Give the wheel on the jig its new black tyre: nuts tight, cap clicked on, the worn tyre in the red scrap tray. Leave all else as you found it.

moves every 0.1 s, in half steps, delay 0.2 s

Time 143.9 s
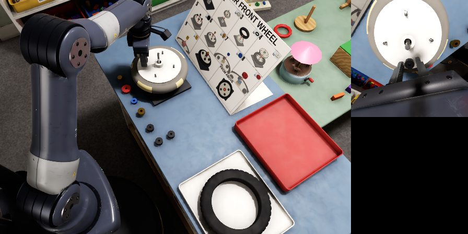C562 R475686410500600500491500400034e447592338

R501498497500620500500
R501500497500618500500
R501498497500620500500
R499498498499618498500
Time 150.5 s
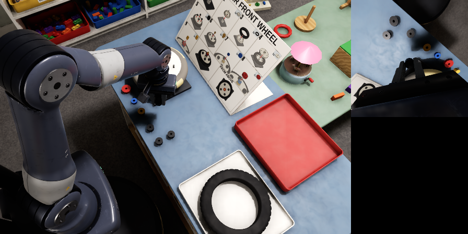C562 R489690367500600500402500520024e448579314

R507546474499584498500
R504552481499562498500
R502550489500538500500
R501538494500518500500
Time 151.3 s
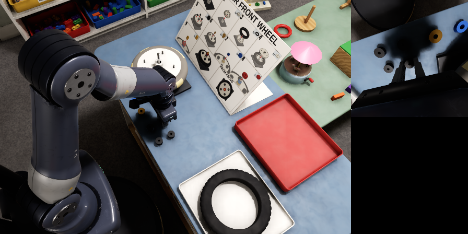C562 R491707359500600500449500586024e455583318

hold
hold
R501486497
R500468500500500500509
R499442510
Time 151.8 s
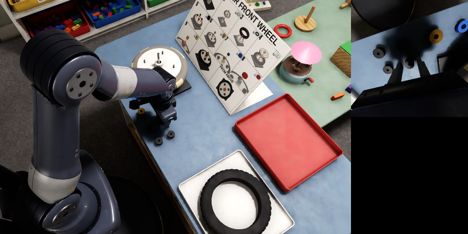C562 R491708359500600500449500586039e456584319

R497424521
R496416545
R496418570
R494428585
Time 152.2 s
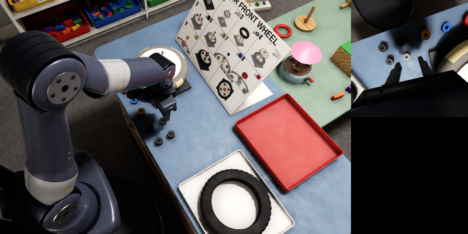C562 R491697361500600500449500586048e451580314

R492432594
R492438596
R493442598
R493452595
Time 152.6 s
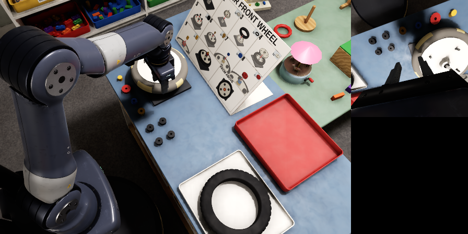C562 R490679381500600499449501586048e448581317

R493462595
R495484575
R496508548
R498534523
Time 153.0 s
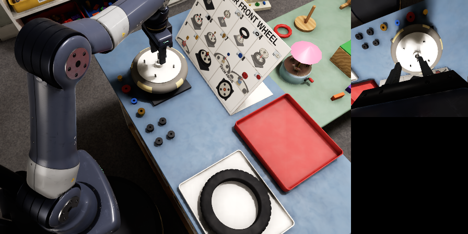C562 R488669402500600499449501586048e449587328

R499556506
R501564497
R501562497
R501544497
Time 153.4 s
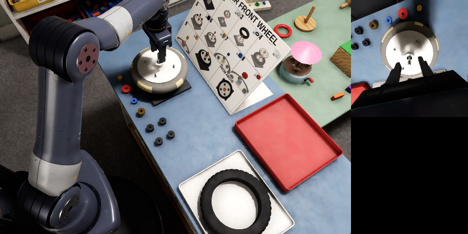C562 R488679407500600499449500586048e451591335

R499526496502500499460
R499508496502500499460
R501500497500500500460
R500498500500500500462
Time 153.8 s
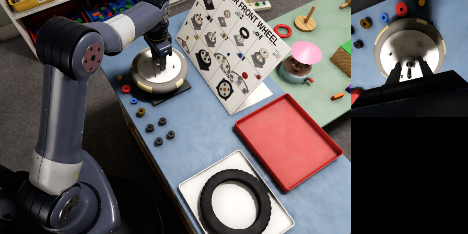C562 R488687406500600500449500586042e452593337

hold
hold
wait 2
R501486497
R501470497
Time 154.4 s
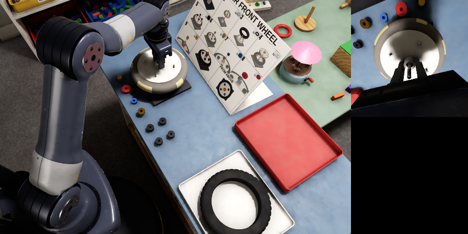C562 R488687407500600500449500586029e453594337

R501452497
R499440498
R499438498
R499438498
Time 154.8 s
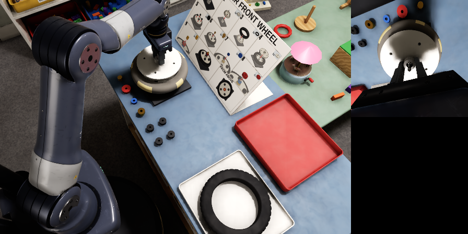C562 R488680407500600500449500586029e452592336

R501438497
R503442493
R515452478
R530466459
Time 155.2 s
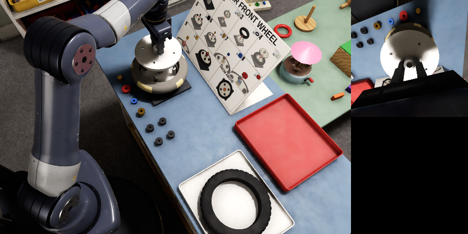C562 R488669407500600500449500586029e450590333

R548490435
R561508419
R567526413
R565536414500500500500
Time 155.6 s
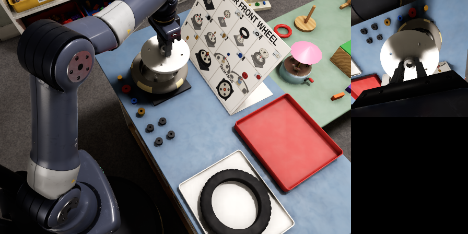C562 R494662399500600500449500586029e451586327

R564548415
R558554421
R552568430
R547582438
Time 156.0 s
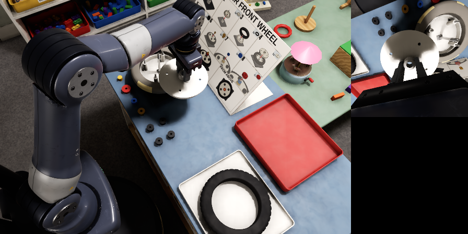C562 R510671378500600500449500586029e456584319

R534594454
R520592472
R509580485
R504558492
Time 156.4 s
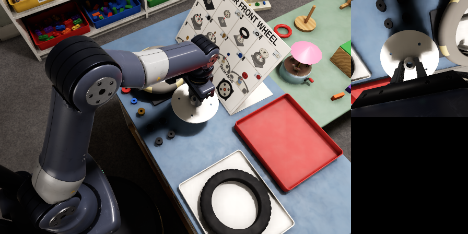C562 R518687368500600500449500586029e463587318

R501536497
R499522498500500500519
R497510499
hold
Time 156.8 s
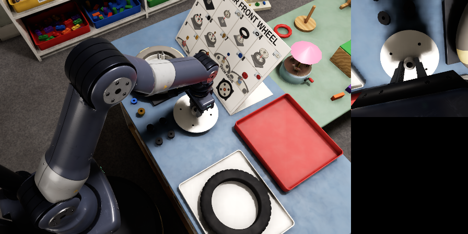C562 R520702366500600500449500586029e469591322

hold
hold
hold
R499486498
R499472498502498499505
